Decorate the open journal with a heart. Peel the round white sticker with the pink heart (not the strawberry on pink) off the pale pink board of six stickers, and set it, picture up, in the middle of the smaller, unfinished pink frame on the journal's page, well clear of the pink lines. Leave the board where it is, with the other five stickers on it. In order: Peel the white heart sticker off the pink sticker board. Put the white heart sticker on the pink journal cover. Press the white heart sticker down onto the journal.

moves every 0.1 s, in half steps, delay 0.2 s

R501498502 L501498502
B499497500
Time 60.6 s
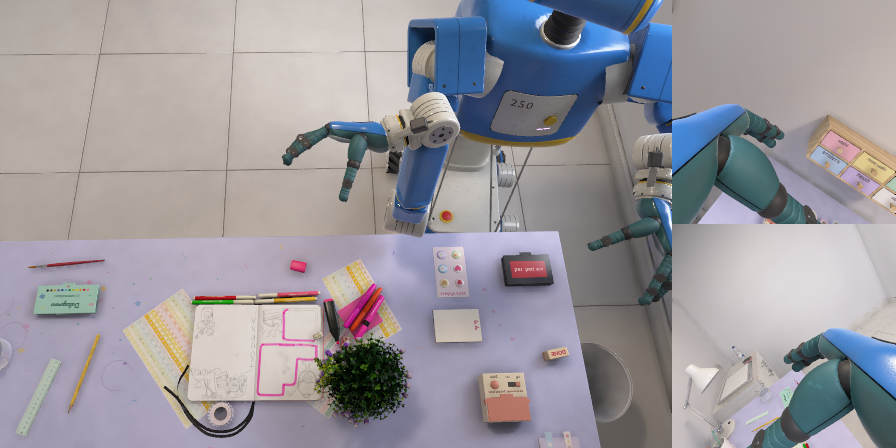C568 R492698352442523422420500560096t515488623i521606624m504606625e541770367 L621711315425532442438498579096t515512623i521394624m504394625e706746358

B498491500
R497498503 L497496503 B496481500
B494470500
B492461501
B490453501
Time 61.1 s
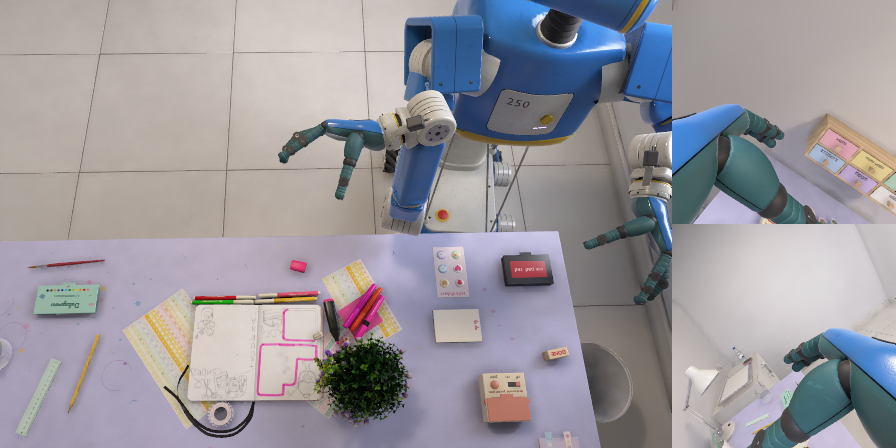C568 R487697353442523422420499560096t515488623i521606624m504606625e535770369 L616711317425532442438498579096t515512623i521394624m504394625e699746360

B488446500
B487439500
B487435501
B486430501
B485430501
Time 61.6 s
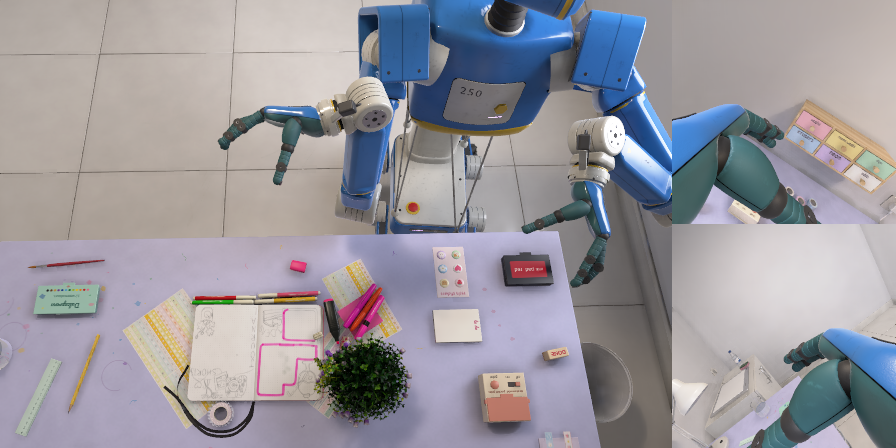C568 R458697361442523422420500560096t515488623i521606624m504606625e506770376 L587711325425532442438498579096t515512623i521394624m504394625e671746368

B484428500
B485430500
B486432500
B487435501
B488441501
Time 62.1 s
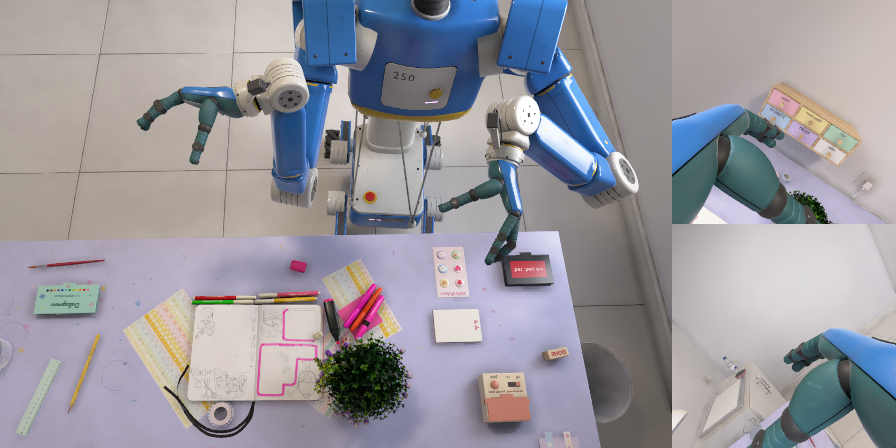C568 R422698370442523422420500559096t515488623i521606624m504606625e471770385 L551711334425532442438498579096t515512623i521394624m504394625e636746378

B489447500
B490455500
B492464500
B494473500
B496482500
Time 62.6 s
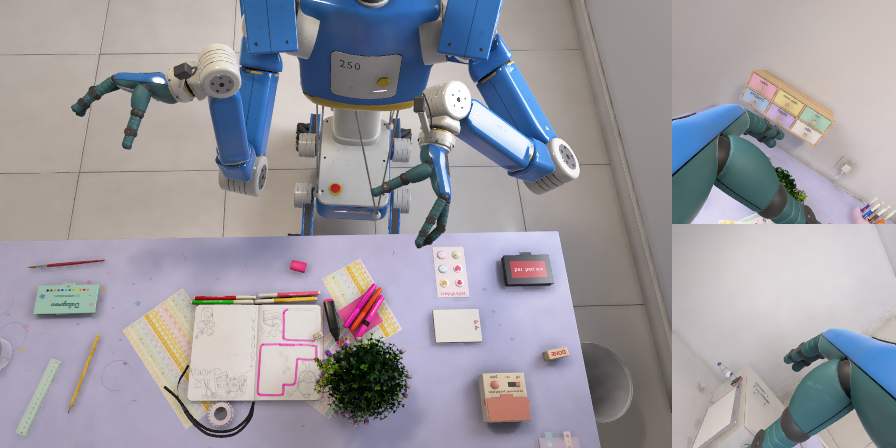C568 R396698377442523422420500559096t515488623i521606624m504606625e446770392 L524711341425532442438498578096t515512623i521394624m504394625e612746385

hold
hold
hold
hold
hold
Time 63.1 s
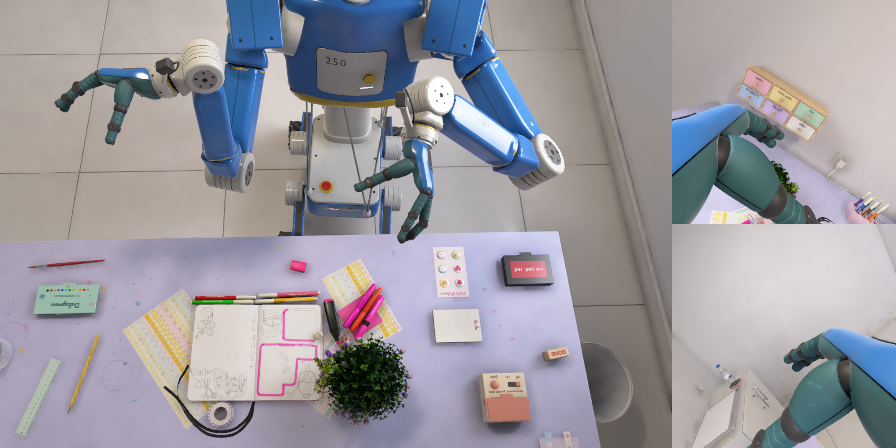C568 R393698378442523422419500559096t515488623i521606624m504606625e442770393 L522711342425532442438498578096t515512623i521394624m504394625e607746386

hold
hold
hold
hold
hold
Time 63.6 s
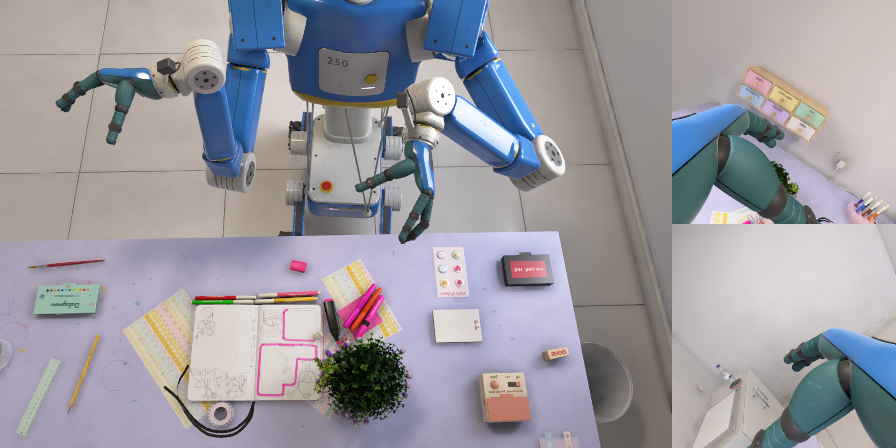C568 R392698378442523422420500559096t515488623i521606624m504606625e442770393 L521711342425532442438498578096t515512623i521394624m504394625e607746386

Li499500500m500507500
Li497500500m500533494
Li495500500m501555473
Li495500500m502550457
Lm502527461
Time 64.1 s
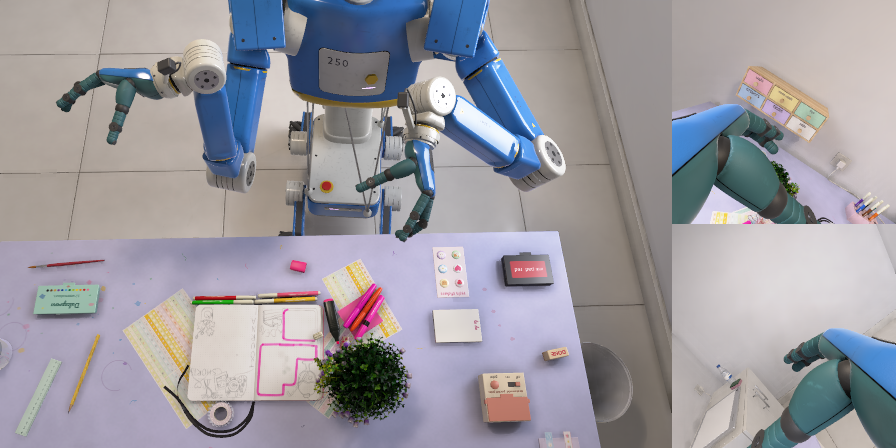C568 R393698378442523422420500559096t515488623i521606624m504606625e442770393 L521711342425532442438498578085t515512623i518395624m504429617e607746386

hold
Lm500503492
Lm500500495
Lm500500496
hold
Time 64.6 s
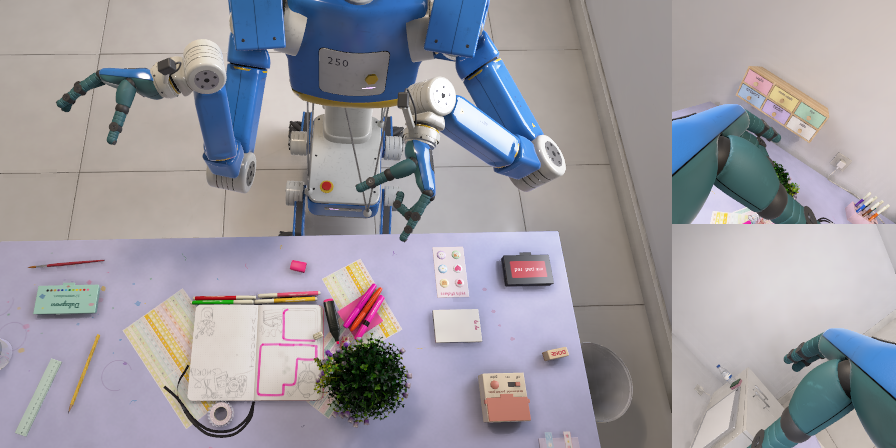C568 R393698378442523422420500559096t515488623i521606624m504606625e442770393 L521711342425532442438498578072t515512623i515395624m506457577e607746386

hold
Rt509505502i500504498m500501500
Rt540530500i501512494m500511498
Rt558560485i504528483m500526493
Rt547583464i505535474m500534486
Rt505586453i505528476m500528485
